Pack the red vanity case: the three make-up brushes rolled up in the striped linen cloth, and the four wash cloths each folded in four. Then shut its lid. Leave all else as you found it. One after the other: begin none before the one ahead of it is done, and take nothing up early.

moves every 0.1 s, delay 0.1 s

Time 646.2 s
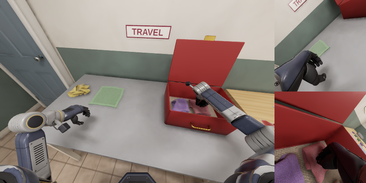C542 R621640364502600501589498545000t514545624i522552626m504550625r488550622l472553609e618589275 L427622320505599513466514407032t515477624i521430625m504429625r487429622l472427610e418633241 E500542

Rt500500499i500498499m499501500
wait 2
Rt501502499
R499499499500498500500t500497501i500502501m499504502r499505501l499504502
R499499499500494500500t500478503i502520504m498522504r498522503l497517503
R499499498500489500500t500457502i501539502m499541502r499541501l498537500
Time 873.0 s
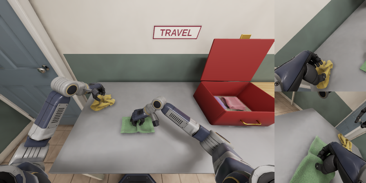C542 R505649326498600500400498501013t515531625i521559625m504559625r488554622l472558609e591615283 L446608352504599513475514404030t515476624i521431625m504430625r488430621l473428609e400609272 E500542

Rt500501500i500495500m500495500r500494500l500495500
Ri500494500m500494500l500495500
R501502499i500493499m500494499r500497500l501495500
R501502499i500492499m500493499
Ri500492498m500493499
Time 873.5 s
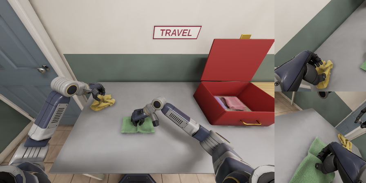C542 R504649326498600500400498501010t515529625i522554626m503554626r487547622l472550609e591615283 L446608352504599513475514404030t515476624i521431625m504430625r488430621l473428609e400609272 E500542

Rm501493499l500499500
Rt501515497i499494498m501497498
Rt503529491i498488495m501494496
Rt504540483i497482491m501490494
Rt505541481i497480490
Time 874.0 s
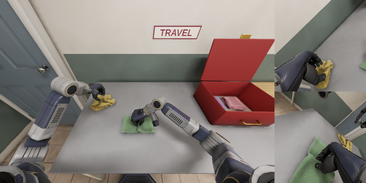C542 R504649326498600500400498501004t515532625i522550626m504552626r487547622l472549609e591615283 L446608352504599513475514404030t515476624i521431625m504430625r488430621l473428609e400609272 E500542

Rm501489494
hold
Rm501489494
Rt504539481
Ri497479490
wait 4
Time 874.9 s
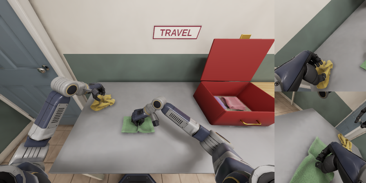C542 R505649326498600500400498501003t515533625i521551626m506551625r487548622l472549609e591615283 L446608352504599513475514404030t515476624i521431625m504430625r488430621l473428609e400609272 E500542

R501492499t504537483i498480491m499489495
R501484499t504536484i498481491
R501475499
R501467499501500501500t504535485
R501464499
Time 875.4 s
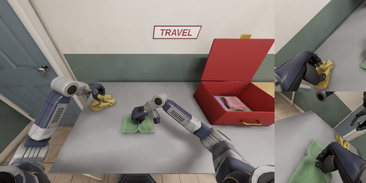C542 R505639326497600500400497501002t515533625i521551626m503551626r487547622l472549609e592612286 L446608351504599513475514404030t515476624i521431625m504430625r488430621l473428609e400609272 E500542

R502465500e503482514
R504466500500504500500
R507466501500508501500
R512467502500509501500
R516468503500510501500t504534486i498481492
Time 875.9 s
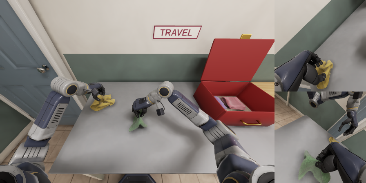C542 R508620327496600501401496510002t515534625i521551626m503551626r487548622l472549609e595604291 L446608351504599513475514404030t515476624i521431625m504430625r488430621l473428609e400609272 E500542

R520468505500510501500
R521469505500510501500e513484500
R522472506500510501500
R523474505500510501500m502489495
R524475505500512501500
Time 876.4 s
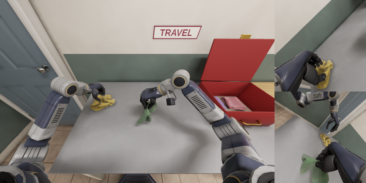C542 R519604330495600502405494529002t514533625i521550626m503551626r487548622l472549609e602597290 L446608351504599513475514404030t515476624i521431625m504430625r488430621l473428609e400609272 E500542

R524476506500514500500
R525477506500515500500
R526478506501515501500
R528479506501515501500e515488491
R530480506500515500500
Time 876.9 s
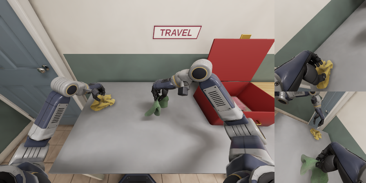C542 R534591334494600504417493555002t514533625i521550625m503551627r487548622l472549609e609591286 L446608351504599513475514404030t515476624i521431625m504430625r488430621l473428609e400609272 E500542

R531481506500516500500
R531483507501516501500
R531485506501515501500
R531487506500515501500
R532489506500515500500e511491488
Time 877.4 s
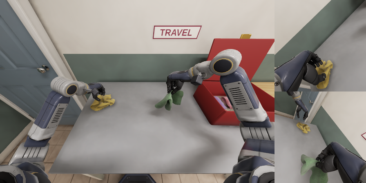C542 R549583338494600506434491575002t513533625i521550625m503551627r487548622l472549609e614587281 L446608351504599513475514404030t515476624i521431625m504430625r488430621l473428609e400609272 E500542

R532491505500515500500e511492487
R532493505500515500500e509495488
R532493505500515499500e508495490
R533494505500514499500e508495489
R534495505500514500500e507495489
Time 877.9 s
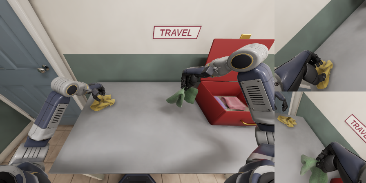C542 R570579342497600508460492591002t513533625i521550625m502551627r487548622l472549609e621583273 L446608351504599513475514404030t515476624i521431625m504430625r488430621l473428609e400609272 E500542

R534496504499515500500
R533496504499514499500
R527497503500511499500
R518499502500508500500
R509500500500504500500
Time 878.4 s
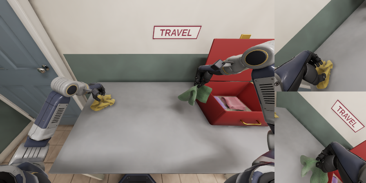C542 R585577344498600507482493598002t513533625i521550625m502552627r487548622l472549609e623581269 L446608352504599513475514404030t515476624i521431625m504430625r488430621l473428609e400610272 E500542

hold
hold
hold
hold
hold
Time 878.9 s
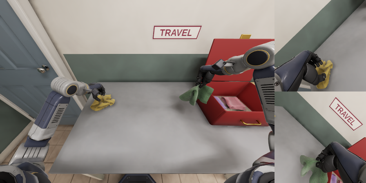C542 R586578344498600507483493598002t513533625i521550625m502552627r487548622l472549609e623582268 L446608351504599513475514404030t515476624i521431625m504430625r488430621l473428609e400610272 E500542

R498499499
hold
hold
hold
hold
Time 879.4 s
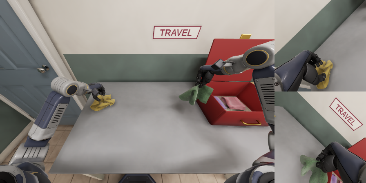C542 R586577344498600507483493598002t513533625i521550625m502552627r487548622l472549609e623581268 L446608351504599513475514404030t515476624i521431625m504430625r488430621l473428609e400610272 E500542

B500498500
B500491500
B499482500
B499473500
R505500498 B499464500
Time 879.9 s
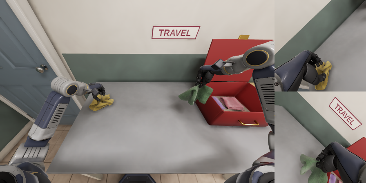C542 R586577344499600507483493598002t513533625i521550625m502552627r487548622l472549609e625581268 L446608351504599513475514404030t515476624i521431625m504430625r488430621l473428609e401609272 E500542

B499456500
B498450500
B498445500
B498440501
B498437501
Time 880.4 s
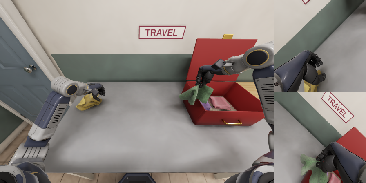C542 R586577344499600507483493598002t513533625i521550625m502552627r487548622l472549609e624581268 L446608351504599513475514404030t515476624i521431625m504430625r488430621l473428609e400610272 E500542

B498435500
B498435500
B498436500
B498438500
B499441500
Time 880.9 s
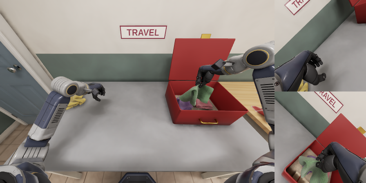C542 R586577344498600507483493598002t513533625i521550625m502552627r487548622l472549609e623581268 L446608351504599513475514404030t515476624i521431625m504430625r488430621l473428609e399610272 E500542

B499446501
B498452500
B498459500
B499467500
B500476500
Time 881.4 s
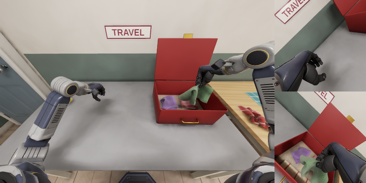C542 R585577344498600507483493598002t513533625i521550625m502552627r487548622l472549609e622581269 L445608352503599513475514404030t515476624i521431625m504430625r488430621l473428609e399610272 E500542

B500485500
B500493500
hold
hold
hold
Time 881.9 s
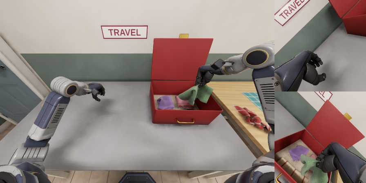C542 R585577344499600507483493598002t513533625i521550625m502552627r487548622l472549609e623581269 L446608351504599513475514404030t515476624i521431625m504430625r488430621l473428609e400610272 E500542

hold
hold
hold
hold
hold
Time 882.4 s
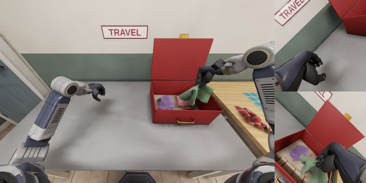C542 R586577344498600507483493598002t513533625i521550625m502552627r487548622l472549609e623581268 L446608351504599513475514404030t515476624i521431625m504430625r488430621l473428609e400610272 E500542

hold
hold
hold
hold
hold
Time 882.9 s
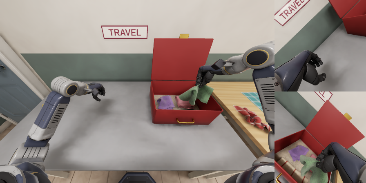C542 R586577344498600507483493598002t513533625i521550625m502552627r487548622l472549609e623581268 L446608351504599513475514404030t515476624i521431625m504430625r488430621l473428609e400610272 E500542

hold
hold
hold
hold
hold
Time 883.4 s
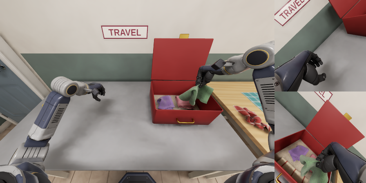C542 R586577344498600507483493598002t513533625i521550625m502552627r487548622l472549609e623581268 L446608351504599513475514404030t515476624i521431625m504430625r488430621l473428609e400610272 E500542

hold
hold
hold
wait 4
R503502501499501500500
R507506503498502500500
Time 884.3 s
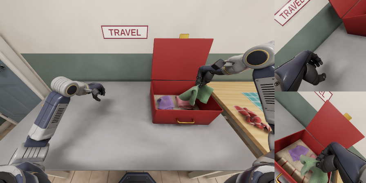C542 R586577344498600507483493598002t513533625i521550625m502552627r487548622l472549609e623581269 L446608351504599513475514404030t515476624i521431625m504430625r488430621l473428609e400610272 E500542

R510510505497503499500
R512512506497504499500
R512513507497504500500
R511513506497504499500
R509514505497504499500
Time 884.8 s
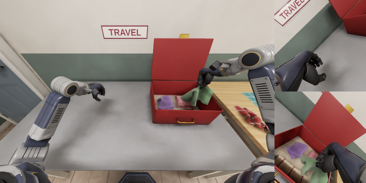C542 R592584348499600501489499599002t513533625i521550625m503551627r487548622l472549609e623583269 L446608351504599513475514404030t515476624i521431625m504430625r488430621l473428609e400610272 E500542

R508514505496504499500
R507515504496504499500
R505515503497503500500
R503516503497502500500
R503517502497502499500e499503500
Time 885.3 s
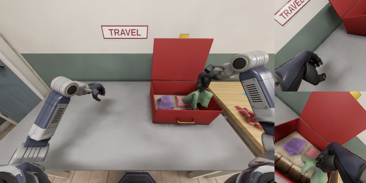C542 R596593351500600494496506600002t513533625i521550625m503551627r487548622l472549609e622586269 L446608351504599513475514404030t515476624i521431625m504430625r488430621l473428609e400610272 E500542

R502517501497502499500
R502518501497502500500
R502519502497502500500
R502518502496502500500
R502517502496501500500
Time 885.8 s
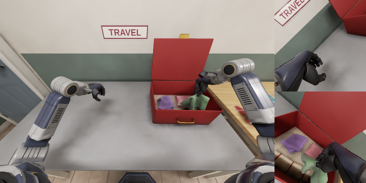C542 R597603352500599487499513599002t513533625i521550625m503551627r487548622l472549609e620589269 L446608351504599513475514404030t515476624i521431625m504430625r488430621l473428609e400610272 E500542

R502518503497501500500
R501517505497501500500
R501516507496501500500
R502514509497500500500e497498508
R502512511
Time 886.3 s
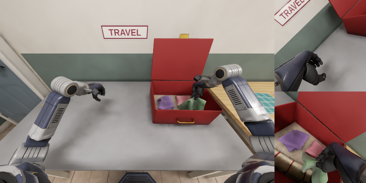C542 R598613355500598480501520598002t513533625i521549625m503551627r487548622l472549609e618590272 L446608351504599513475514404030t515476624i521431625m504430625r488430621l473428609e400610272 E500542

R502509514500500499500
R503508516
R504507516
R503506516
R503505516501500500500
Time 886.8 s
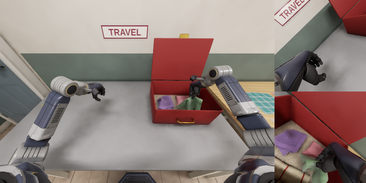C542 R600618364500598479501521598002t513533625i521549625m503551627r487548622l472549609e615589278 L446608351504599513475514404030t515476624i521431625m504430625r488430621l473428609e400609272 E500542

R504506516502500500500
R504507515
R503508514502500500500
R503508514
R502510514502500500500
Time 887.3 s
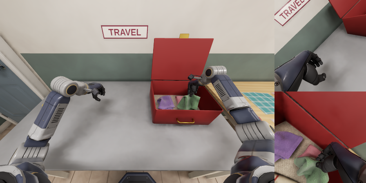C542 R603623373500598482501518598002t513533625i521550625m503551627r487548622l472549609e612589283 L446608351504599513475514404030t515476624i521431625m504430625r488430621l473428609e400609272 E500542

R502510514503501500500
R502511513
R503512512503500500500e495499506
R502512511504500499500
R502513510504500499500
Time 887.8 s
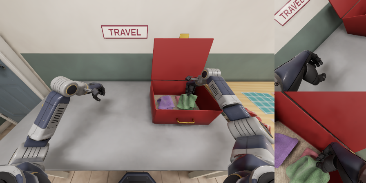C542 R604630381500599486501514599002t513533625i521550625m503551627r487548622l472549609e609590286 L446608351504599513475514404030t515476624i521431625m504430625r488430621l473428609e400609271 E500542

R502514509504500500500
R501515508504500500500
R501515506504500500500
R501512504504500500500
R501509502503500500500
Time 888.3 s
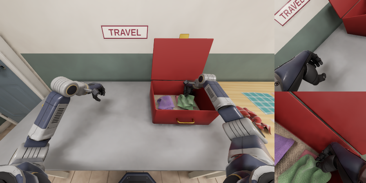C542 R605638386500600493501507600002t513534625i521550625m503551627r487548622l472549609e606594286 L446608351504599513475514404030t515476624i521431625m504430625r488430621l473428609e400610271 E500542

hold
hold
hold
hold
hold
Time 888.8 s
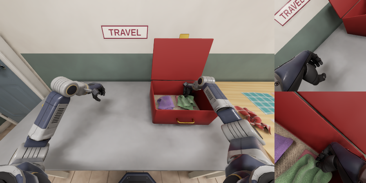C542 R605640387500600494501506600002t513534625i521550625m503551627r487548622l472549609e606595286 L446608351504599513475514404030t515476624i521431625m504430625r488430621l473428609e400610272 E500542

R500500499501500500500
R500500498t505529488i498486494m502492495r500501499l499502500
R500500497502500500500t503514494i500502500m501502497r500508500l498508501
R500500496503500500500t502498499i501513501m501513500r499520502l499517501
R500499496503500500500t503492499i503515500m501513499r500513500l501515500
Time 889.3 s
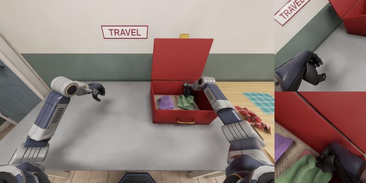C542 R605640386500600497501503600004t513535624i518553626m503555626r487553622l471553610e607597284 L446608351504599513475514404030t515476624i521431625m504430625r488430621l473428609e400610271 E500542

R500499497503500500500t502489500i502518499m501513498r501508499l501512499
Ri501509499m501507499r501505498l501507499
R499500498501501500500t500497501i501503500m500503500
Ri500497500m500499501
R500499498t499501500r500501500
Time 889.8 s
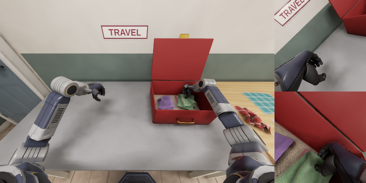C542 R605640386500600500501500600028t515526624i521569626m504569625r487568622l472569609e608599282 L446608351504599513475514404030t515476624i521431625m504430625r488430621l473428609e400610271 E500542

Rm500499500
hold
hold
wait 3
R500493499
R500486499500499500500
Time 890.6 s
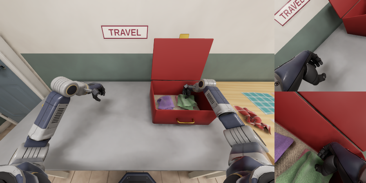C542 R605639385500600500501500600026t515527624i521567626m504567626r487568622l472570609e608598282 L446608351504599513475514404030t515476624i521431625m504430625r488430621l473428609e400610271 E500542

R500480499
R500476498
R500474498
R499474497e505487502
R499475495501500500500e507488499
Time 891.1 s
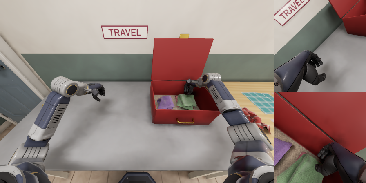C542 R605626385500600500501500600025t515527624i521567626m504567626r487568622l472570609e610593283 L446608351504599513475514404030t515476624i521431625m504430625r488430621l473428609e400610271 E500542

R499475492502500500500
R499475490
R499477488501500500500
R498482490
R499487493501500500500
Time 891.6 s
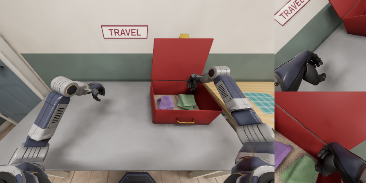C542 R605614380500600503501497600026t515527624i521567626m504567626r487568622l472570609e614590280 L446608351504599513475514404030t515476624i521431625m504430625r488430621l473428609e400609272 E500542

R499493496
hold
hold
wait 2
R499499497500496500500
R499499495500492500500
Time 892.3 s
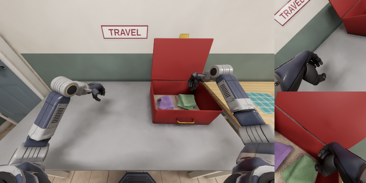C542 R605613379500600504498496600026t515527624i521567626m504567626r487568622l472570609e614590279 L446608351504599513475514404030t515476624i521431625m504430625r488430621l473428609e400609272 E500542

R499500493500489500500
R497501492500486500500
R497501492500485500500
R497501492500485500500
R497501492501485500500
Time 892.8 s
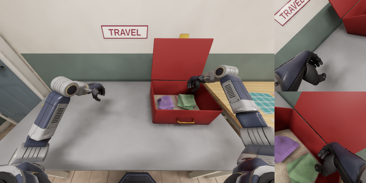C542 R604613376499600503473497596026t515527624i521567626m504567626r487568622l472570609e615591278 L446608351504599513475514404030t515476624i521431625m504430625r488430621l473428609e400609272 E500542

R497502492501485500500e502498498
R497502492500485499500e501497500
R498502492500485499500
R497503492500485500500
R497503493500485500500
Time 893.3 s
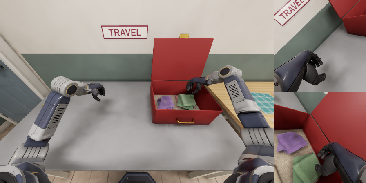C542 R602615372499600504446496584026t515527624i521567626m504567626r487568622l472570609e615591277 L446608351504599513475514404030t515476624i521431625m504430625r488430621l473428609e400609272 E500542

R497503493500485500500
R497503493500485500500
R497503493500485500500
R496503493500485499500
R496503492500485499500
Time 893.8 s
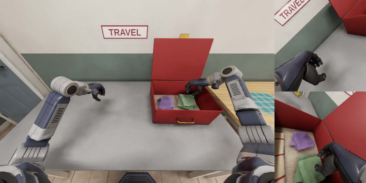C542 R601617369499600504424496565026t515527624i521567626m504567626r487568622l472570609e614590280 L446608351504599513475514404030t515476624i521431625m504430625r488430621l473428609e400609272 E500542

R497504492500485500500
R497505493500485500500
R496506493500486500500
R496506492500486500500
R496507492500485500500e497493507
